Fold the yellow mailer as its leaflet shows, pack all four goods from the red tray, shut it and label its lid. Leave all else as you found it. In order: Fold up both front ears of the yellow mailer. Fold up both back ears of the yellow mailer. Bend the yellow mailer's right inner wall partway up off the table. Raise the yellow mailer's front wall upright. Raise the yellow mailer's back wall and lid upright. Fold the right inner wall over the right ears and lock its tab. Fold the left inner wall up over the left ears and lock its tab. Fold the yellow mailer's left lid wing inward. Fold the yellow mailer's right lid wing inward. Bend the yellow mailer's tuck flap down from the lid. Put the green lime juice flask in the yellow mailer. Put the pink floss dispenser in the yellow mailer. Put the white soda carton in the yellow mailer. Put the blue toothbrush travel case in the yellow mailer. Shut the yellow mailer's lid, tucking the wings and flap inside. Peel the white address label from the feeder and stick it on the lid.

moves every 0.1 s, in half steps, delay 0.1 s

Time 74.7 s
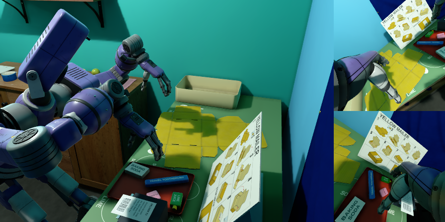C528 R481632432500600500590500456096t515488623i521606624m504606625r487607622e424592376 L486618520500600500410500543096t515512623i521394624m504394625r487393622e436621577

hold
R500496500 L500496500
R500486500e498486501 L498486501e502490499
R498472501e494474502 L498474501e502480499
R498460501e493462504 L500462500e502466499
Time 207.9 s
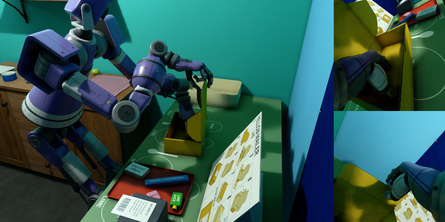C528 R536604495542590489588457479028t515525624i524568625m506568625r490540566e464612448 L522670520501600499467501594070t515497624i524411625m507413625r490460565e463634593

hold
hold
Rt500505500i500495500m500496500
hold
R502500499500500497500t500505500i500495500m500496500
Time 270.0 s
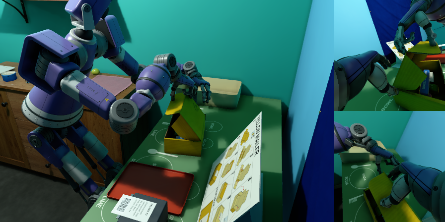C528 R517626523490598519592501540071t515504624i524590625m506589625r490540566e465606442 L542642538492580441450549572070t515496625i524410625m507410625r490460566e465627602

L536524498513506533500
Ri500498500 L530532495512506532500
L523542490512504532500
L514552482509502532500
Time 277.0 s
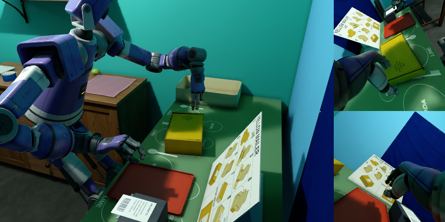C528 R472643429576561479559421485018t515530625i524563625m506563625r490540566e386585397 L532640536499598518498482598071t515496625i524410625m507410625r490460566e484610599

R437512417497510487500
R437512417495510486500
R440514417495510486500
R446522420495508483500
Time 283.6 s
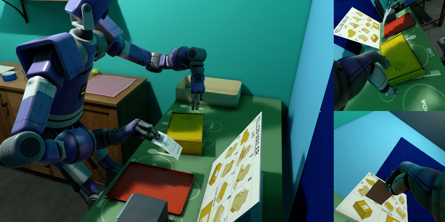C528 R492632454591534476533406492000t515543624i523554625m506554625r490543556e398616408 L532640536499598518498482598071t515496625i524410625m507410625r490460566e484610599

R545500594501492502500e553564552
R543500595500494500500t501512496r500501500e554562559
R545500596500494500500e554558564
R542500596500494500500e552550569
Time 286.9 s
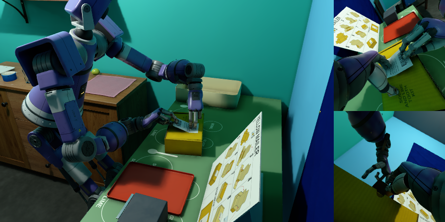C528 R508649505593534485534406495000t515543624i523554625m506554625r490543556e420643448 L528650512500599515498485599069t515496625i524411625m507413625r490460566e486617584

Rt501509497i499495498m500495498 L501514504m499496501
R503496500503500503500t500503499i500498499m500498499
R504492499501500507500t500499500i500501500m500501500 Lm499495502
R504494499502500514500t500499500i500501500m500501500e503498495
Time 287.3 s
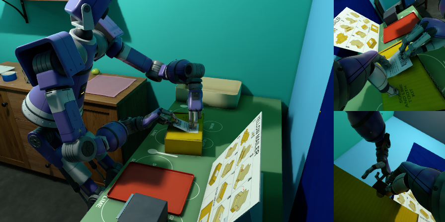C528 R509648505592536485535407494000t515542624i523554625m506554625r490543556e420643447 L528650512500599515498485599069t515496625i524411625m506413625r490460566e486617584

R504496499504500523500t500498500i500502500m500502500
R507498499505500530500t500497500i500503500m500503500 Lm500494502
R507500499506500534500t500492500i500506500m500506500r500499501 Li500498501
R507500499506500534500t500491500i500504500m500504500r500499505 Lm500493502
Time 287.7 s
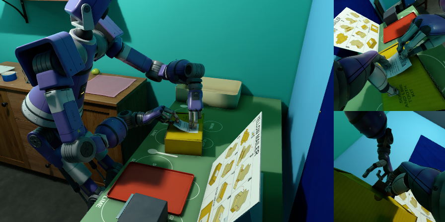C528 R509648505584552486552415492003t515539624i523557625m506557625r490543556e420643447 L528650512500599515498485599069t515496625i524411625m506413625r490460566e486617584

R507500499506500534500t500492500r500499505e511498504
R507500499506500534500t500494500m500501500r500499505 Lm499492501
R504502499505500533500r500499505 Li500497499
R498502501505500530500r500499504
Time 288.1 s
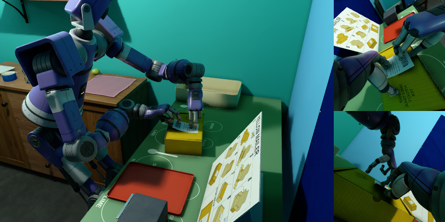C528 R510649505568573489572431488015t515530624i523560625m506561625r490542562e422642448 L528650512500599515498485599069t515496625i524411626m507412625r490460566e486617584

R491500502503500524500t500499500r500499503 Li499498499m499492501
R480500504502500514500t500499500
R470500505t500499500 Lm499491502
R470500502t500502500e485502495
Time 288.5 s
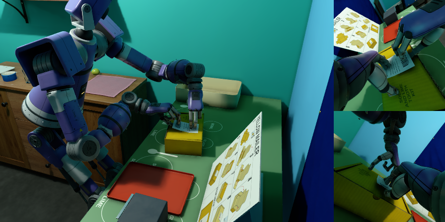C528 R506650506557582491581443487015t515530624i523560625m506561625r490540566e421643449 L528650512500599515498485599070t515496625i523409625m507412625r490460566e486617584

R473500497e485500489 L501514502504498502500i501500500m499490501
R475496471500500497500e478494469 Li501501500
R475492445499500496500e467486444
R475486420499500493500e458474422 Li500502501
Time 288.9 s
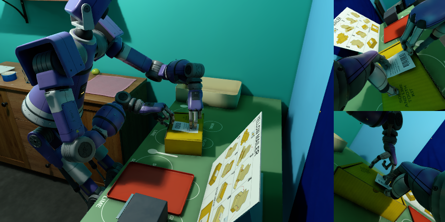C528 R500649502558581490580442487013t515532624i523560625m506561625r490540566e416642442 L528650512500599515498485599070t515496625i524409625m507412625r490460566e486617584

R476484406498500491500e452462409 Lm499489502
R477486411498500491500e453456413
R481488426499500493500e459456429 Lm499489502
R490492455 Li500501500
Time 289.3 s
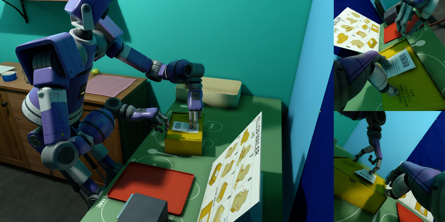C528 R495645484562577490576437488013t515532624i523560625m506561625r490540566e407633424 L528650512500599515497485599070t515496625i524410626m506412625r490460566e486617584

L500516503
hold
hold
Lm499488501
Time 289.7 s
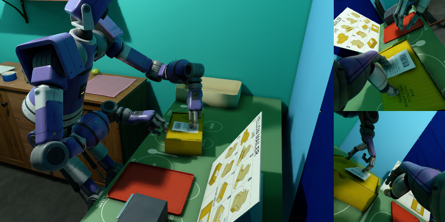C528 R494645480563577490576436488013t515532624i523560625m506561625r490540566e406632423 L528650512500599515497485599070t515496625i524411626m506411625r490460566e486617584

hold
R503502497
hold
hold
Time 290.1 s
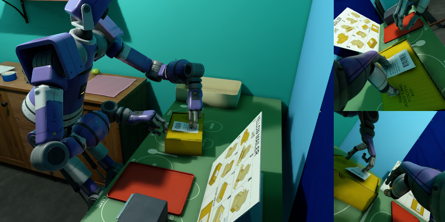C528 R494645480563577490576436488013t515532624i523560625m506561625r490540566e405631423 L528650512500599515497485599070t515496625i524411626m506411625r490460566e486617584

hold
L501498504
L497484505m500488501
L478484506504502502500
L458490507m501505500
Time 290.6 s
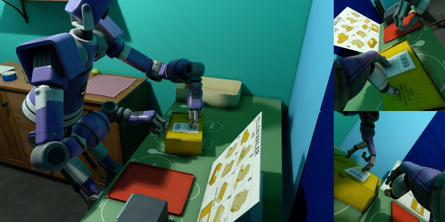C528 R494645480563577490576436488013t515532624i523560625m506561625r490540566e406631423 L527648513500599516497484599075t515496625i524411626m506400626r490460566e486617585

L451500511m501509500
L457504509m500509499
L474512504m500505499
L490518501
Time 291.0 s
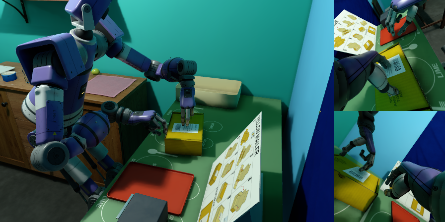C528 R494645480563577490576436488013t515532624i523560625m506561625r490540566e405631423 L518648515500599517498483599071t515496625i524411626m506409626r490460566e483619589

L497522500m500501500
L500520500
hold
L501510504i500498500
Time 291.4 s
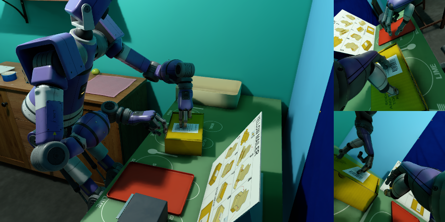C528 R494645480563577490576436488013t515532624i523560625m506561625r490540566e405631423 L517651514500599516498484599069t515496625i524412626m506412625r490460566e482620590

L498494504
L491480505
L474480504
R500500500 L461492505
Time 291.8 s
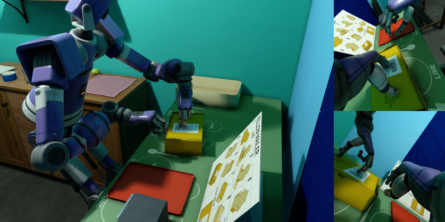C528 R494645480563577490576436488013t515532624i523560625m506561625r490540566e406631423 L516648515500599517498483599070t515496625i524411626m506410625r490460566e482619591

L470508505
L487518503
L496522501
L500522500
